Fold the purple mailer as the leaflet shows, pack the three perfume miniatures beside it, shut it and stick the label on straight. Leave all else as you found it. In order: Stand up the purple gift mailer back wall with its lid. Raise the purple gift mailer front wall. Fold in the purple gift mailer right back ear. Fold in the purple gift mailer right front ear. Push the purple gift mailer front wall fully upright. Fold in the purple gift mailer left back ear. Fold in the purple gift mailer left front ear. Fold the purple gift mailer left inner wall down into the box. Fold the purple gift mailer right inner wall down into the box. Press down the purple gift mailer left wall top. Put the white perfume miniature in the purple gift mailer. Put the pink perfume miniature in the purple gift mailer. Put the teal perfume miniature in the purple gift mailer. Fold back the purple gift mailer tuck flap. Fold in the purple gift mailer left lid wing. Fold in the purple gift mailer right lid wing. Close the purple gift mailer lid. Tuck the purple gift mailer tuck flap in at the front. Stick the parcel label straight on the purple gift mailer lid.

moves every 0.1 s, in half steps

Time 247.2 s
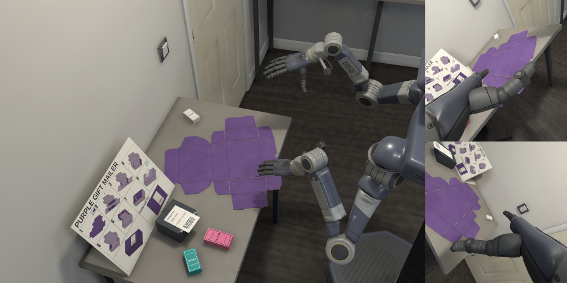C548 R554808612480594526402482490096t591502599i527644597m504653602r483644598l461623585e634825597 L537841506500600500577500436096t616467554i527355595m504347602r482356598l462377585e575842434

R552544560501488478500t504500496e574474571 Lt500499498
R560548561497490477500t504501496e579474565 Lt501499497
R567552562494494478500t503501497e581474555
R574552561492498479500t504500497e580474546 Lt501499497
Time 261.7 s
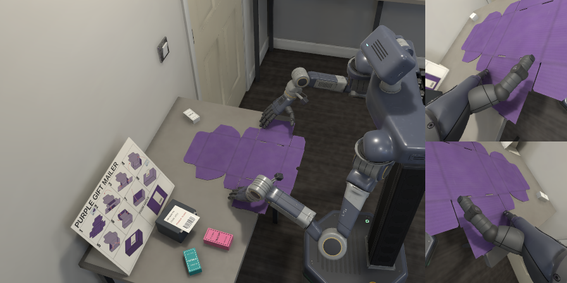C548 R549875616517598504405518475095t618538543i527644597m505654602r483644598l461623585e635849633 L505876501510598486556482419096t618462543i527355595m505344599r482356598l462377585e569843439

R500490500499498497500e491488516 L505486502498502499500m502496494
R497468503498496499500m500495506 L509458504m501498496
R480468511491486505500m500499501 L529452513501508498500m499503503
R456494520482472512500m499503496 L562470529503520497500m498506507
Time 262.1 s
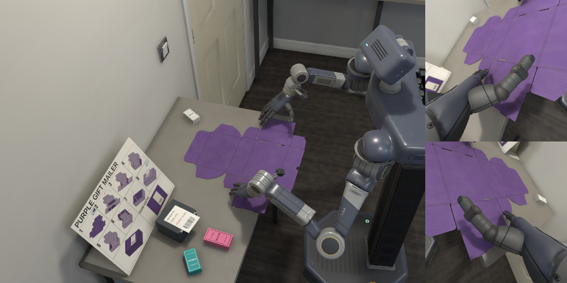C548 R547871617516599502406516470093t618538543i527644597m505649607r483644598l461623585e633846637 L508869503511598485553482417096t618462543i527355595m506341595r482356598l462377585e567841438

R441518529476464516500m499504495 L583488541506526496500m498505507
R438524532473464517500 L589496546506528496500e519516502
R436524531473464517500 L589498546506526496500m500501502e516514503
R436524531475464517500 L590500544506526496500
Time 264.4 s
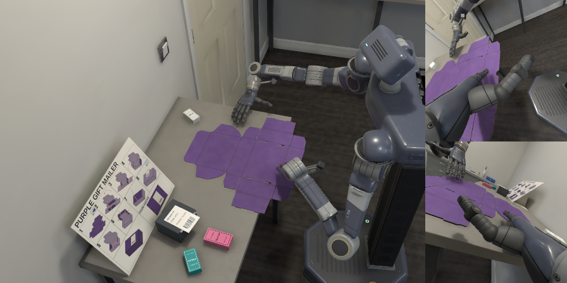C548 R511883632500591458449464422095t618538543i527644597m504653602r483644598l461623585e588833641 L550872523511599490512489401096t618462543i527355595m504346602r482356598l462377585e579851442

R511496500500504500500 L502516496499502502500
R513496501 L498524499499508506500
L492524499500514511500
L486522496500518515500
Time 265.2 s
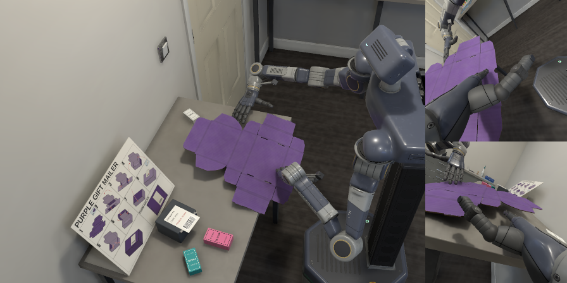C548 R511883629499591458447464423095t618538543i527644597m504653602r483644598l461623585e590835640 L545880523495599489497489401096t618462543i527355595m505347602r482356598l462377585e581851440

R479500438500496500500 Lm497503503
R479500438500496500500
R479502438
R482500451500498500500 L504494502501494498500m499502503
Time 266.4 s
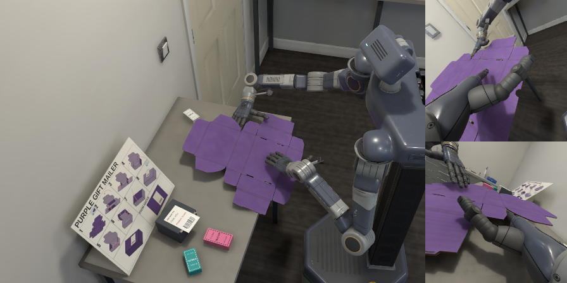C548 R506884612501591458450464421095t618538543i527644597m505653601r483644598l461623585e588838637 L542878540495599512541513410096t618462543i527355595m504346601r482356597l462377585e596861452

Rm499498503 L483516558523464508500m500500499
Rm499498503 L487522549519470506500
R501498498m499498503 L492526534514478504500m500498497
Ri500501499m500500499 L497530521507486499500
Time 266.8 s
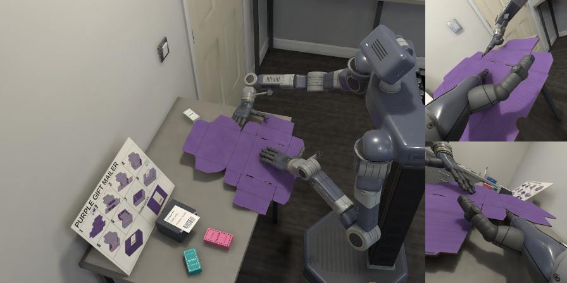C548 R506884613501591458450464421095t618538543i527644597m504653603r483644598l461623585e588838637 L538882553486596525561529426096t618462543i527355595m504347603r482356597l462377585e601863457

Ri500503496 L504532515505488493500m500495494
Ri500504494m501503495 L510534513502488490500m500495494r501503504e496502505
Ri502504494 L510536511500488489500m499496494e493502506
Ri504504494m500505494 L509534508499492488500m499496494r502504506l499501501e496504509
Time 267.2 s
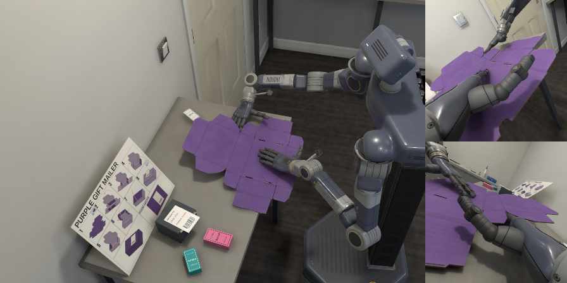C548 R506884613501591458449465421094t618538543i524643598m504652604r483644598l461623585e588838636 L539887557485594529570531435096t618462543i527355595m504341595r482351592l461375583e601863457

Ri506504495m500505494 L508528501m499502502r502504506l498503504e498504510
Ri507504494 L507520499i501496495m500505507l497505507e500504511
Ri507504495m500501499 Li501496494m501506508r502507509l497507508e499504513
Lm501509511r503510512l498509510
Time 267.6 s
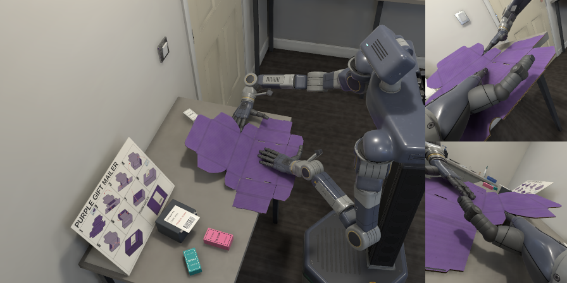C548 R506884613501591459449465421096t618538543i529642599m504656599r483644598l461623585e588838636 L539888558485594530571531437096t618462543i527351590m504342597r482351592l459375582e601863457

Ri503504494 L506518496i500503504m502512513r503511512l497504504
R510488493498498504500i499504494 Li499505507m503512513r503511512l497498497
R530468481495496507500i496504494 Li499505507m503512512r503511512l498497496
R553454469490496507500i494505493e562526508 Lr504511511l500497496
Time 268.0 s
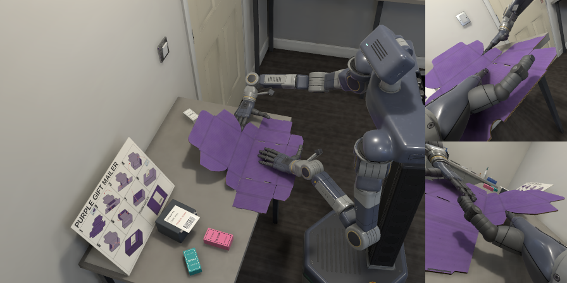C548 R508882611500590457451463421095t618538543i525641599m504656599r483644598l461623585e592840637 L539888558484594531571533437096t618462543i527355595m504345600r482353595l457375583e600863457

R569458462489494504500i498507490e571530503 Lm503512512l502497495
R576470461490496498500i503508490e566532494 Ll503499499
R576486461489500484500i511505494e560530487 L509522495490502489500m502511511r502511511l502500501
R572500466489504475500i511500500e554528482 Lm500511511r500510511
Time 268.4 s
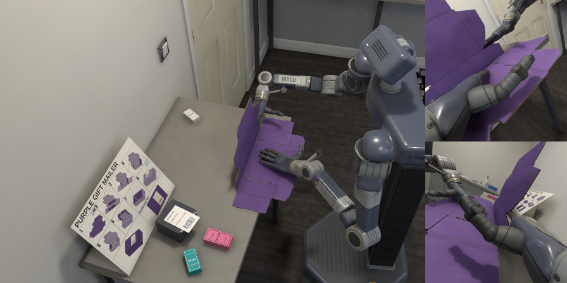C548 R523876604503587451449459424096t618538543i523647591m504656599r483644598l461623585e606847636 L539888558484594531571533438096t618462543i527356597m507347602r484354596l460374582e601863457

R562514473492504479500i511496506e546526479 Lm498510511r498510510l501500501
R553522479494502489500i511495506e540524478 Lm496510510r497510510l501502502
R542534483501498503500i509495506 Lm495510510r496511511l501501502
R527532488505494509500i504491510 L503524493m495509508r497511511l500499498
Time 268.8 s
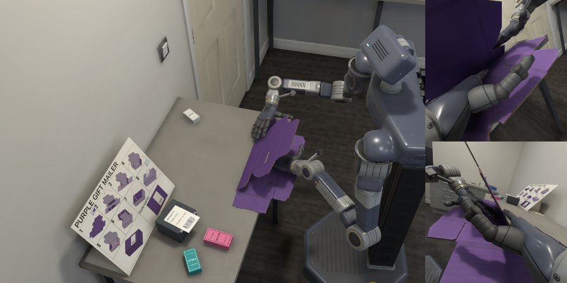C548 R535880599509584447444460428096t618538543i532646594m504656599r483644598l461623585e616852631 L539887559484594531570533437096t618462543i527356597m504347602r481355597l461377585e600863457

R501506498503496503500i498490511 Ll498497495
R481486505i496490512 Lm498508508r500511511
R467480512505496502500i494492510 Lm500508509r502511511l499497496
R460484515508496508500i491493506 Lm502508509r504511511l500498497
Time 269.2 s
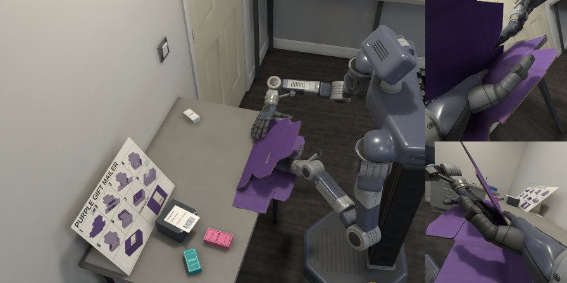C548 R533879600509584447445460427096t618538543i529642599m504656599r483644598l461623585e613851633 L540888559484594531570533437096t618462543i527356597m503346601r481354596l460376584e600863457

R458488517508498512500i492499500 Lm503509509r504511511l501499499
R460492517507498514500i497504494 Lm503509510r504511511l501501502
R462496518506500516500i503507492 Lm501510510l501503503
R463500514507500514500i511508490e478486510 Lm499510510r501511511l501501502
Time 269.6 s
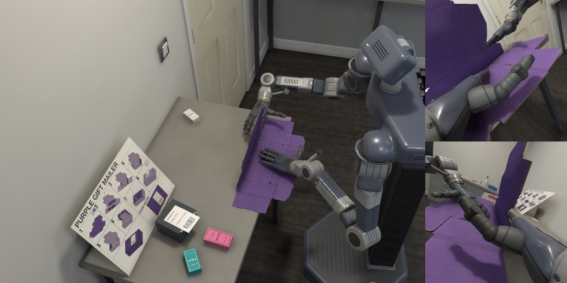C548 R523877604501587451450458424096t618538543i521643596m504656599r483644598l461623585e607848635 L539888558484594531571533437096t618462543i527356597m506346602r484354596l461376584e600863457

R468502512505500509500i512506492e478484510 Lm497508508r499512511l501501501
R474502510i512502496 Lm495508508r497512511
R476504509i508497504 Lm494508508r497512511
R484504517500502500500i501495507 L503518493491502490500r496509510
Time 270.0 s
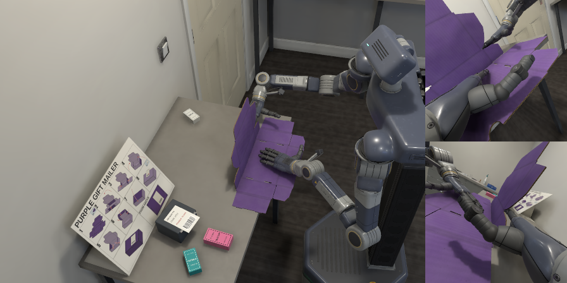C548 R516878606498588453452458423096t618538543i535648590m504656599r483644598l461623585e601845636 L539888559484594531570533437096t618462543i527356597m504346602r482355596l462377585e600863457

R504498545502506501500i493494508 L500496489496504494500m496508508r497508508
R524494570504510500500i489494508 L495472481498508495500m498508508r499507508
R535492579504512500500i492497503e532490521 L492450464491518490500m500505504r501505505
R537490575503510499500i498501499e528486521 L492438457483528488500m503497497r503498499
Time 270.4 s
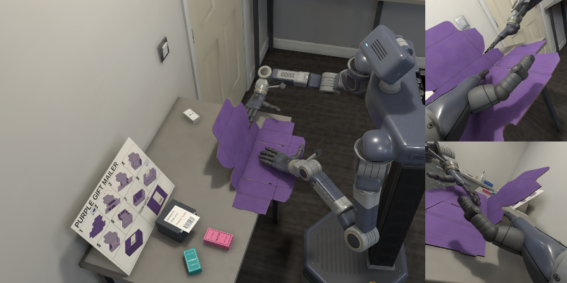C548 R518878618495589455448459425095t618538543i526641599m504656599r483644598l461623585e605843639 L538884556486594531567532434092t618462543i527356597m501354609r480361604l462377585e598863455

R533490565503508497500e521486518 L492448468482536492500m503494494r503495495e463506530
R528492556503508497500e516488514 L489464480485538495500m502494494r501495494e432492510
R532488551505508498500i501501499e523490512 L480470487487538499500r500496494
R548474549509510495500e540492513 L469472497485544504500r499495494
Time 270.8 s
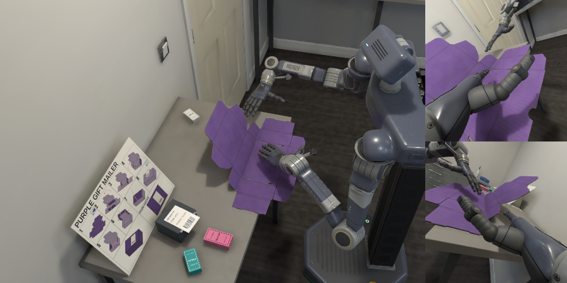C548 R526876634493590458442462428096t618538543i526643597m504656599r483644598l461623585e610841643 L536873549499598520545518413095t618462543i527356597m504348603r483358601l462377585e585861456

R565462541512510492500e556492511 L465472504484550506500
R574452530513510490500 L466474509485552509500r500496494
R577448523513510490500 L467476512485552509500r500497496
R579446519513510490500 L467478510483552508500
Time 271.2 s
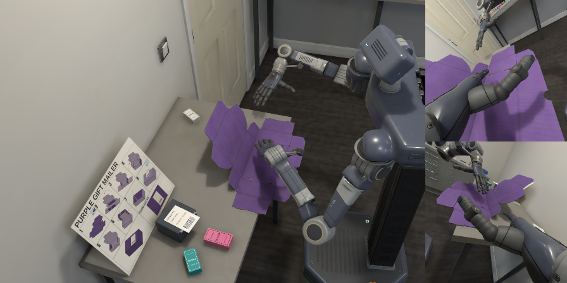C548 R541866642496594467434473430096t618538543i527644597m504656599r483644598l461623585e624840644 L528868551499600508507508401095t618462543i527356597m504347602r482355598l462377585e558846455

R579448519514508489500 L466478509485552509500r500497496
R579448519514508489500e556480507 L466480509485552509500
R565456515511508490500e547478507 L473482508486542507500
R536476507 L488488503494522504500
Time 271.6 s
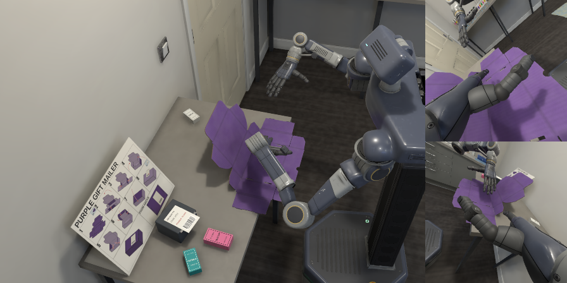C548 R557856647501597477428485433096t618538543i527644597m504656599r483644598l461623585e636837645 L520863553494600497470496405095t618462543i527356597m504347602r482353596l462377585e543833463

hold
R502498496500500500500 L500502496500500500500
hold
hold
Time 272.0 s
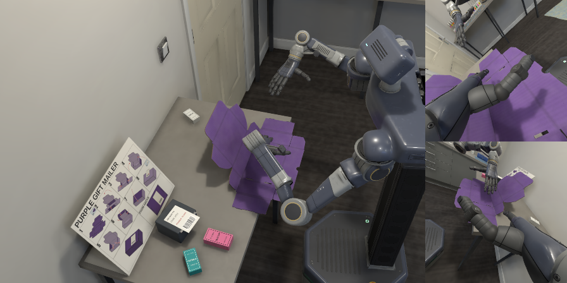C548 R558855647502597477427486433096t618538543i527644597m504656599r483644598l461623585e637836645 L520863553493600497468495406095t618462543i527356597m504347602r482353596l462377585e542832464

Lr500499499
hold
L503498497
L503498497
R501498498 Lr500501500
hold
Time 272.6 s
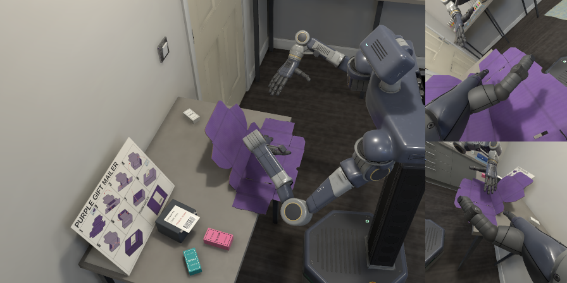C548 R558855647502597477427486433096t618538543i527644597m504656599r483644598l461623585e636836645 L520863553493600497468495406095t618462543i527356597m504347602r482353595l462377585e542832464

Lr500502502
hold
B495504492
B484512476
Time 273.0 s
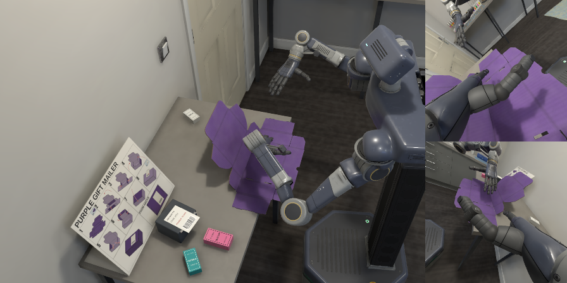C548 R559855647502597477427486433096t618538543i527644597m504656599r483644598l461623585e638836644 L520863553493600497467495406095t618462543i527356597m504347602r483355597l462377585e542832464

B473520458
B466526447
B465528445
B469524452
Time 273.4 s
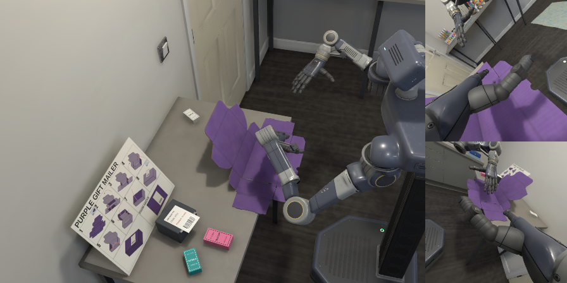C548 R585855645499597477419486443096t618538543i527644597m504656599r483644598l461623585e666836629 L534863556493600498456495411095t618462543i527356597m504347602r482355597l462377585e545832464

B478517465
B491508484
hold
hold
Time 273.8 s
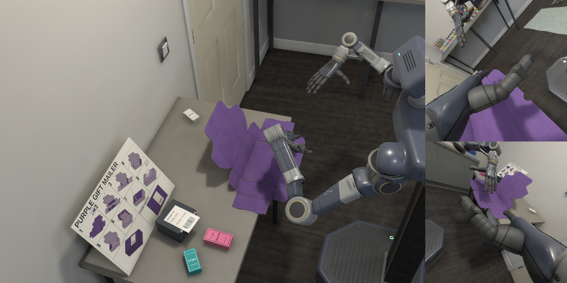C548 R601855640497597478415486450096t618538543i527644597m504656599r483644598l461623585e676836622 L543863556493600499448495415095t618462543i527356597m504347602r482355597l462377585e545832465

hold
hold
hold
hold
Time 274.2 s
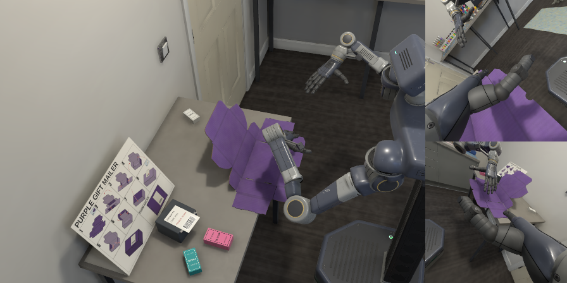C548 R601855641497597477415486450096t618538543i527644597m504656599r483644598l461623585e676836622 L543863557493600498448495415095t618462543i527356597m504347602r482355597l462377585e545832465

hold
hold
hold
R481518463488492512500t498493512i498488511m500484514r502482515l504494507 L464500487500490500500t498507512i498512512m500516514r503518516l503506507
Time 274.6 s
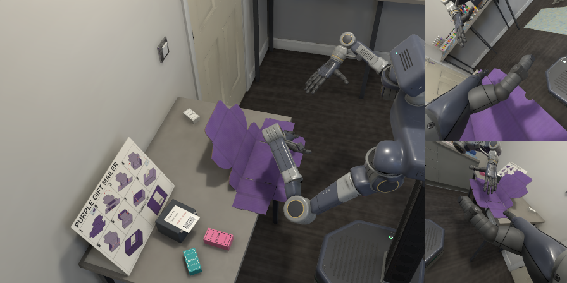C548 R600855641497597477415486450096t618538543i527644597m504656599r483644598l461623585e676836622 L543863557493600498448495415095t618462543i527356597m504347602r482355597l462377585e545832465

R462538427474484524500t485479540i494445528m500439526r505451524l511473522 L427500477500480500500t485521540i494555529m500558523r505550525l510527522
R456546411472484529500t462472560i495445525l510474520 L411502474500476500500t462528560i495553526
R459544410477486533500t434476561i497459513e482562437 L415502476502476501500t434524561i497539512m500536506r502529507l506519513
R465542406484490541500t413492541i499480502m500488500r501485501l502493504e487566416 L428508480502480501500t413509541i500510501m500511500r501513500l502507504
